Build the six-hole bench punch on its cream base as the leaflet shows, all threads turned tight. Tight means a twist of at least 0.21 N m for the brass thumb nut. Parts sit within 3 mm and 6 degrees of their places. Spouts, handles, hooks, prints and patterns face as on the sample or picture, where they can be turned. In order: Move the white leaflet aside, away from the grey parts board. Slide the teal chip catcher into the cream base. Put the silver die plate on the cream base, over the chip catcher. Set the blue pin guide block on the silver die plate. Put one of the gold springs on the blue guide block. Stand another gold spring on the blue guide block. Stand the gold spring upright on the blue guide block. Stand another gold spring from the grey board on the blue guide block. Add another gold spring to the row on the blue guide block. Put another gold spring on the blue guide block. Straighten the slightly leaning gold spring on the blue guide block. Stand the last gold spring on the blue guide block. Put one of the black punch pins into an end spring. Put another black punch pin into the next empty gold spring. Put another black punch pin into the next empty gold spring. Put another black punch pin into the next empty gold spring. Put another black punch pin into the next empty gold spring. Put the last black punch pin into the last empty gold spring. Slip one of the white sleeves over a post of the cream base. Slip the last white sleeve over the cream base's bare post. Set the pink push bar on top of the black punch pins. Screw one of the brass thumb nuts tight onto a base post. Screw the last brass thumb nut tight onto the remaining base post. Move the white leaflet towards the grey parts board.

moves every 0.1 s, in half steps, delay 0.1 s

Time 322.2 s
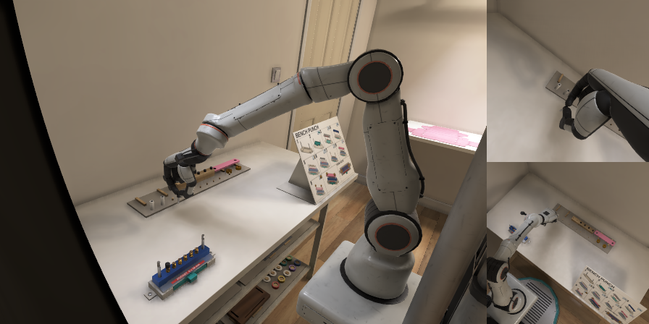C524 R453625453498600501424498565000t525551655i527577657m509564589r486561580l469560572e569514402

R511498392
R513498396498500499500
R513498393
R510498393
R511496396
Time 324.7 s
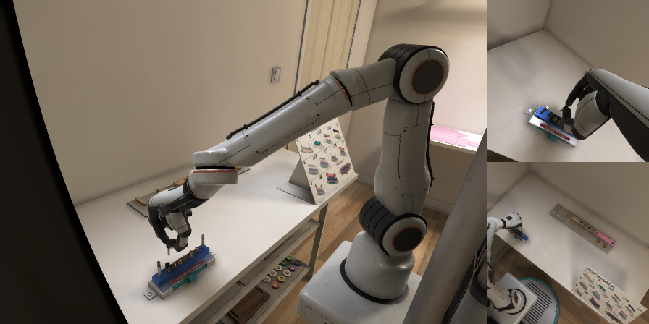C524 R459624394499600500424499565000t525551655i526577657m509564590r485561580l468559573e578511390

R513504493
R519506489501500498500
R520508488
R513512490500500497500
R505512497
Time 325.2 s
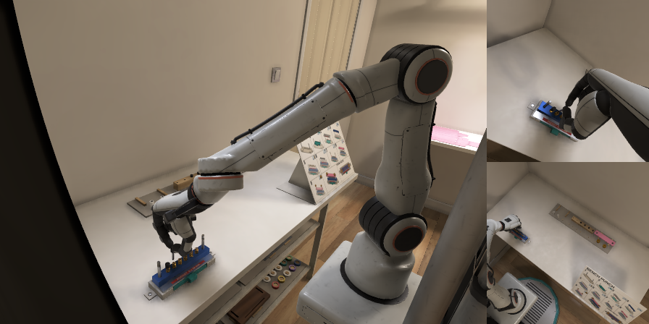C524 R463626391500600501424500565000t525551655i526577657m509564590r485561580l468559573e580511389

R502514501
R502518501
R502520501
R502518501
R502516501
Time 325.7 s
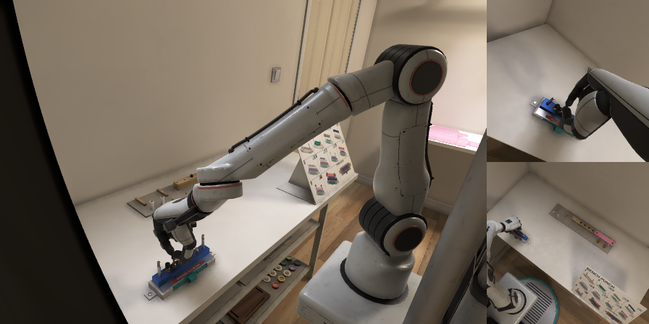C524 R463631391501600501424500565000t525551655i526577657m509564590r485561580l468559573e577511389

R502514501
R502512501
R502510501
hold
hold
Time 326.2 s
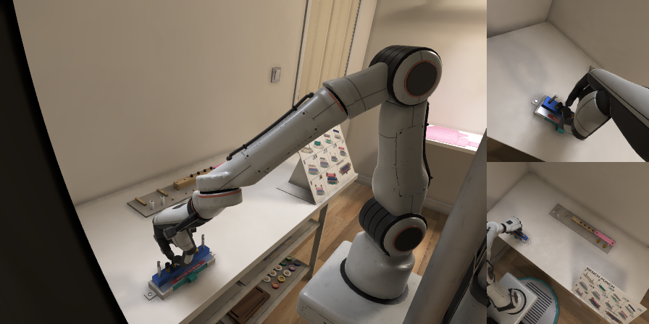C524 R463635391501600501424500565000t525551655i526577657m509564590r485561580l468559573e575512388

hold
Rt500502499i501498499
Rt500500499i500499500
Rt500499500i500501500
Rt500498500i499502500
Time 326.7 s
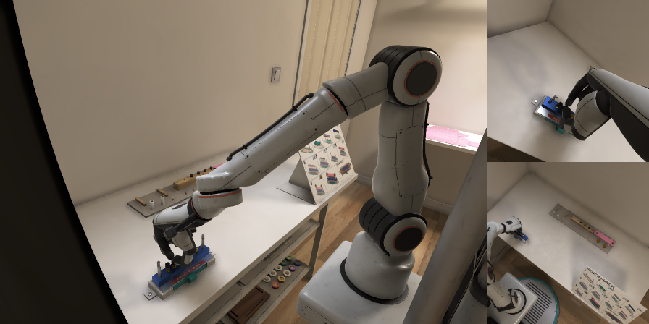C524 R463635391501600501424500565000t525551654i526577657m509564590r485561580l468559573e575512388

Rt500497500i499503500
Rt500493500i499509500m500501504r500500504l501498505
Rt499496500m500498509r501497508l501499505
Rt499499500m499499508r500498505l501499504
Rm499500508r501496506l502497505
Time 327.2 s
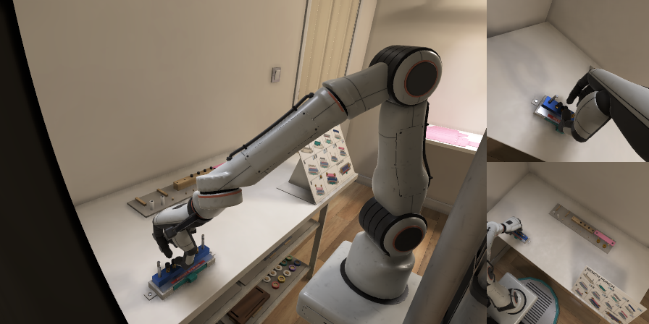C524 R463635391501600501424500565008t525545655i525585657m509564594r485560584l469557577e575512388

Rt500501500m500500503r500497505l501497505
Rm500500503l501498504
Rm500500503r500500503l500500502
Rr500501502l501501502
Rm500500503r500501502
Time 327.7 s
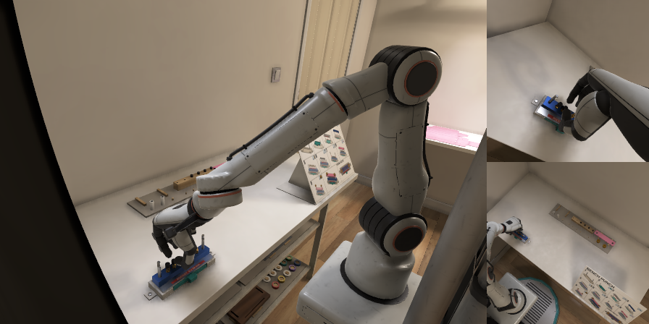C524 R463635391501600500424500565008t524546655i525588657m509563602r486556592l470555583e575512388

hold
R502494501m500499502l500500501
R502484501
R502470507
R502458520
R498462544
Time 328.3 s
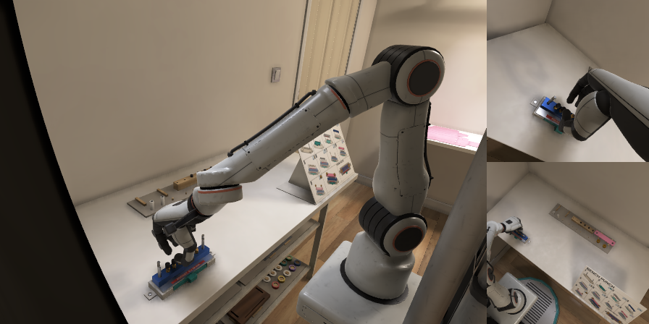C524 R463632391501600501424500565007t524546655i525587657m509562605r486557593l470555585e577511389

R495480575
R494496597
R496502609
R495502610
R495502610
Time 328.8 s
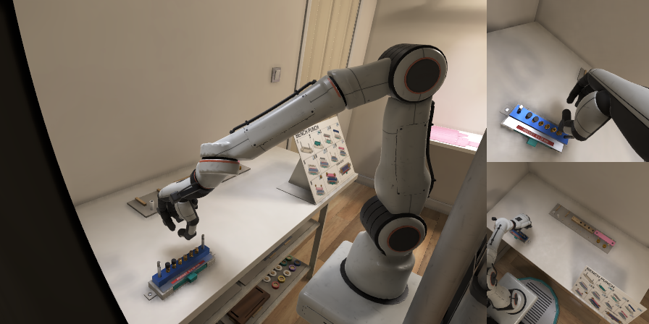C524 R462627412501600500424501565007t524546655i525587657m509562605r486557593l470555585e579511392

R496502609
R495500610
R496502609
R496502612502502504500
R496502609
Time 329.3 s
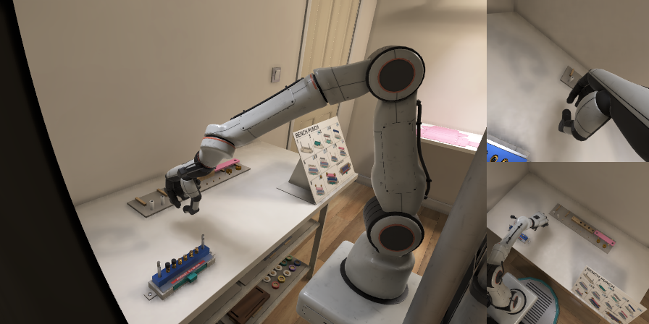C524 R459628441502600499424502565007t524546655i525587657m509562605r486557593l470555585e573512399

R495500610
R494500607
R496502609
R496502609
R496502612
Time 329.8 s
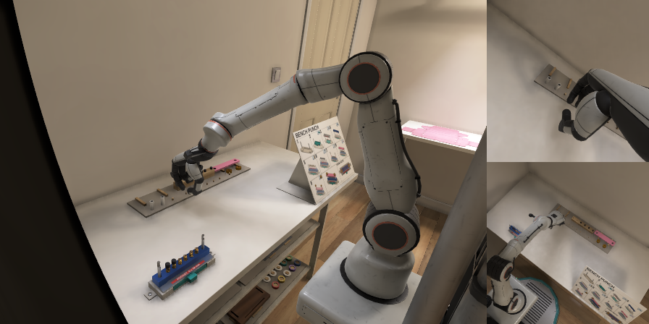C524 R457629470501600499424501565007t524546655i525587657m509562605r486557593l470555585e565516409

R494502607
R495502610
R494502607
R495502603
R497502592
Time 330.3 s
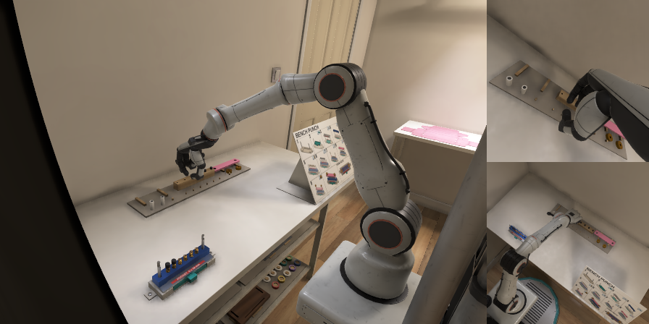C524 R455630500501600499424501565007t524546655i525587657m509562605r486557593l470555585e557524424

R497500574
R498500554
R497500536
R498498522
hold
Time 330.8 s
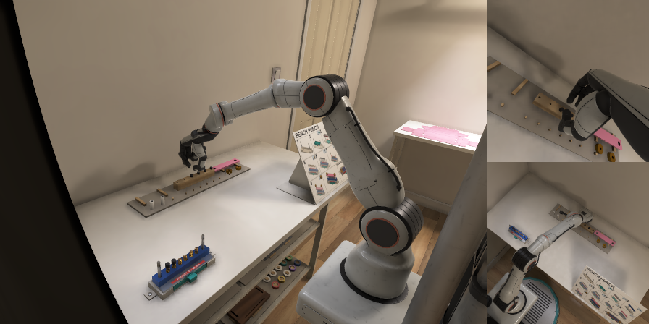C524 R454631519500600499424501565007t524546655i525587657m509562605r486557593l470555585e553532434

hold
R501498498502498501500
hold
hold
hold
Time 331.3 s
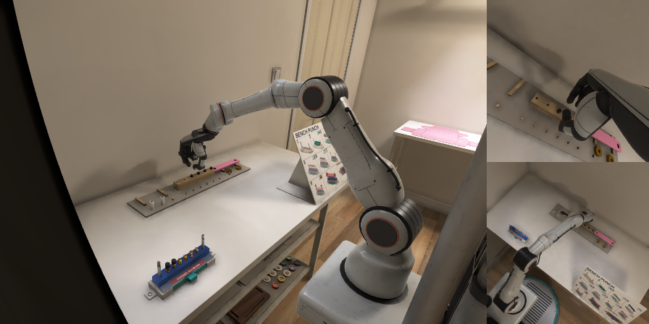C524 R454631520500600500424500565007t524546655i525587657m509562605r486557593l470555585e553533434

hold
hold
R502498497
hold
hold
R501498498
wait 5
R501506498
R498518499
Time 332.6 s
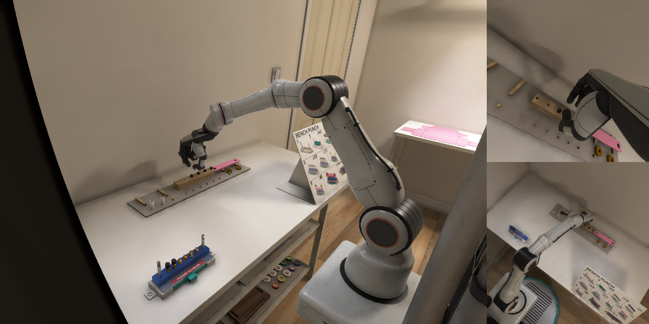C524 R454631520500600500424500565007t524546655i525587657m509562605r486557593l470555585e553532434

R498530499
R501534498
R501530498
R501520498
R501508498
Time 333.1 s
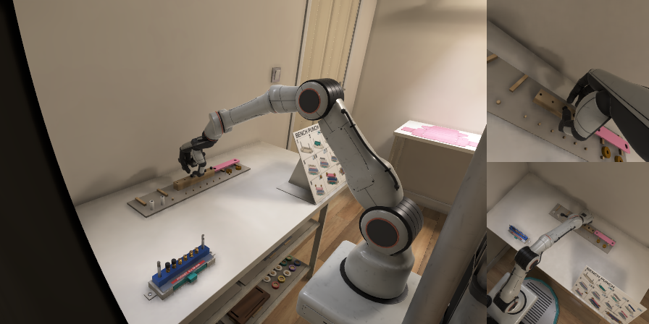C524 R453638519500600500424500565007t524546655i525587657m509562605r486557593l470555585e551535436

hold
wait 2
Rt500505500i501494500
hold
Ri500494499
Rt500503500i500494499
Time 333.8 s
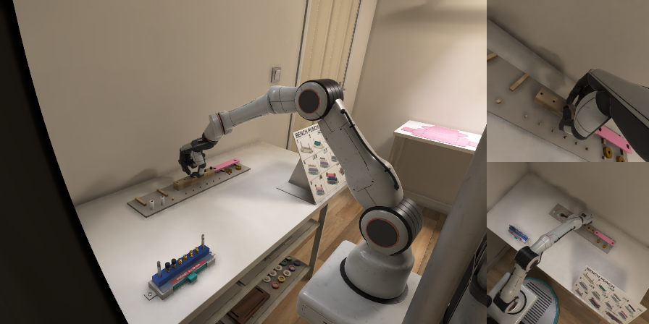C524 R453640519500600500424500565004t524549655i526585657m509562605r486557593l470555585e551535436

Ri500495500
Rt500503500i501495500
Rt500499500i500499500
Rt500502498i500497498m500500499r500500499l500500499
Rt501506496i501494496m500500496r500500496l501501496
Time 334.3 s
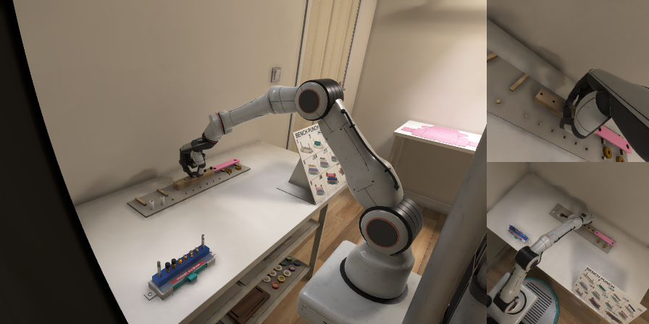C524 R453640519500600500424500565000t524552655i526578657m509562605r486557593l470555585e551535436

Rt501509496i502492495m500500495
Rm500500495r500500496l501501496
Rt501507498i501493497m500500495r500500496l501501496
Rt500504498i500496498m500500496r500500496
Rm500500496r500501496l501501497
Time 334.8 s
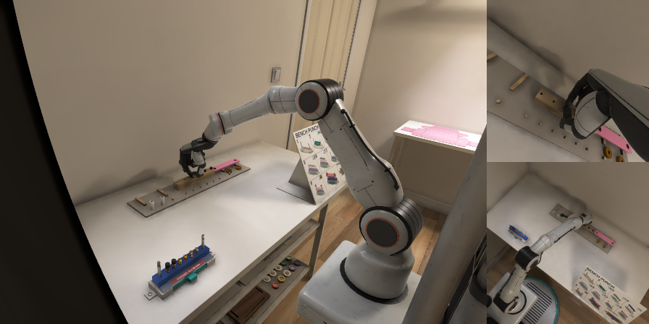C524 R453640519500600500424500565000t524552655i526578657m509562598r486557588l470556579e551535436

Rm500500496r500501496l500501497
R503496500m500500496r500501496l500501497
R503492500
R501488498m500501497r499502498l500501498
R501482498
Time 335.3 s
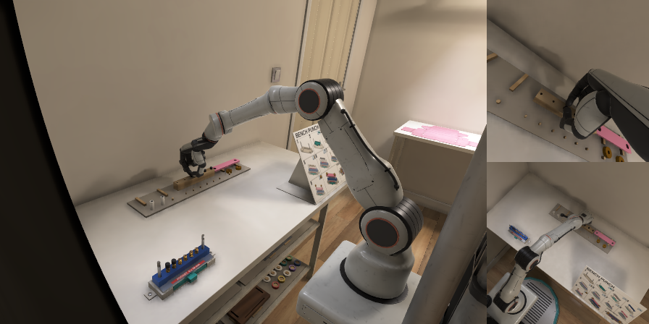C524 R453639519500600500424500565000t524552655i526578657m509562592r486558582l470558575e551535436

R501476498
R502470501m500501500r500502499
R501464498
R502460497
R503462480
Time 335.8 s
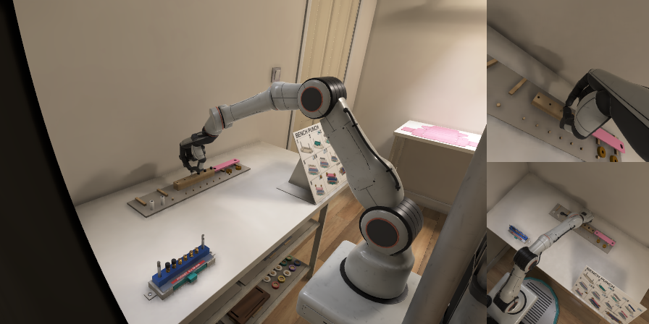C524 R453633519500600500424500565000t524552655i526578657m509563590r486560581l469559573e552533434

R504468452
R507478424
R509488405i501495497
R509496395498500499500t501505498i501494497m500500499r499500499
R508498389t501506497i501493496l500500499
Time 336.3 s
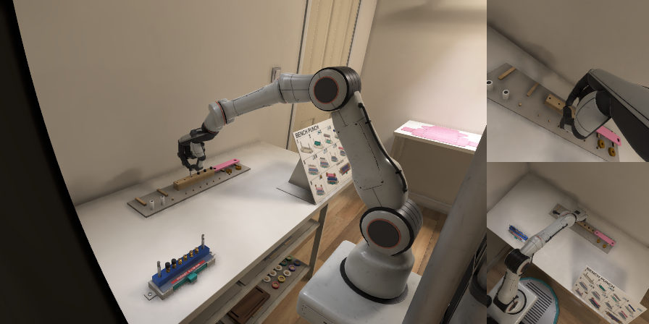C524 R455626505499600501424499565000t524552655i526578657m509563590r486561581l469559573e557525425

R509496392t501507497
R507496394t501508497i502492496r500501499
R509496392t501509496i502491495
R510498388
R508498389t501510496
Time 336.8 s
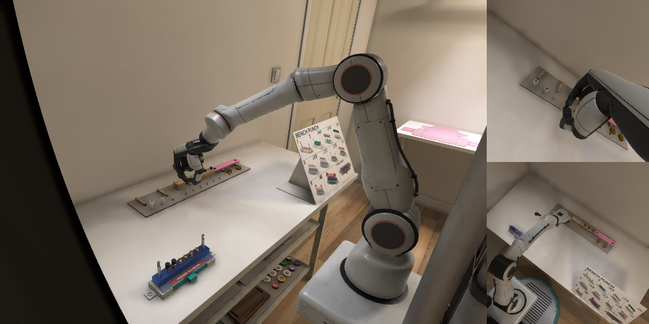C524 R457626476499600501424499565000t525552655i526578657m509563590r486561580l469559572e566516410

R508498389m500501499
R510496391
R510496391
R509498392
R507498394
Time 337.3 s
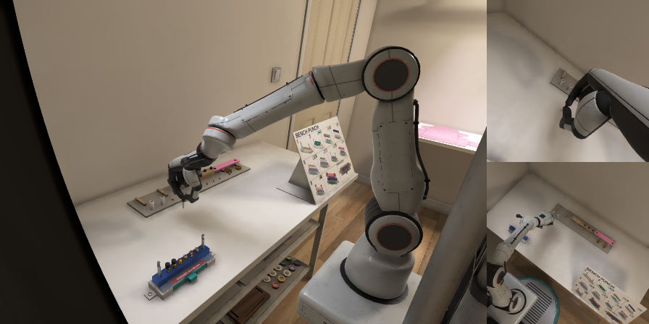C524 R459625449499600501424499565000t525552655i526578657m509564589r486561580l469559572e574512399

R508498389
R509498392
R509498395
R508498397
R508498409
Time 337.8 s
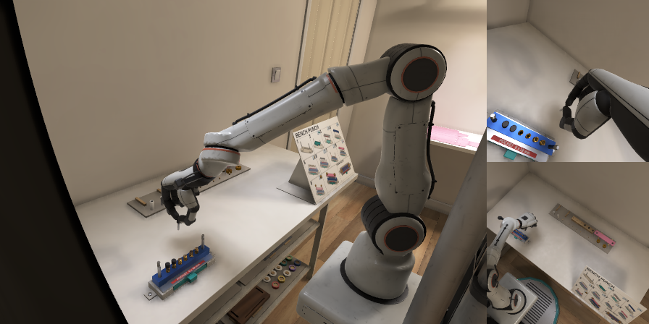C524 R461624417499600501424499565000t525552655i526578657m509564589r486561580l469559572e580511393

R505498423
R505498442
R503498461
R503498480
hold
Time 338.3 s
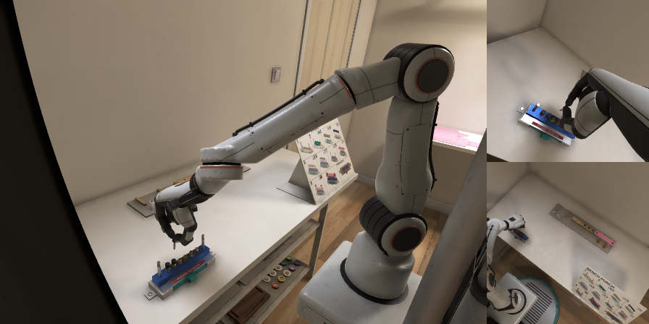C524 R462624398499600501424499565000t525552655i526578657m509564589r486561580l469559572e581510390

Rt500508496i501492496
Rt500505497i501494497l500501500
Ri501495498
Rm500499501l501500500
R500498500500502500500l501499501
